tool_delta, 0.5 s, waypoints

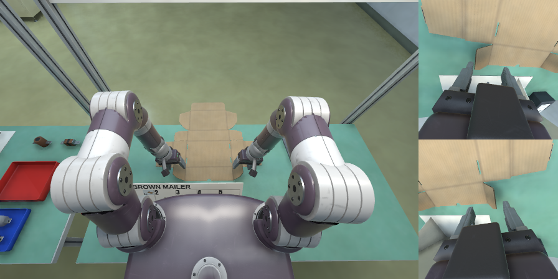R 158 770 327, -22 98 0, 98 22 2, 65. L -159 772 328, 22 97 -1, 97 -22 1, 65. Base. Head 0 58. Camera 877, 0 85 53, 100 0 0

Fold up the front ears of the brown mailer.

R500500524500500500493 L501487530501500500493 B500500500 E500499
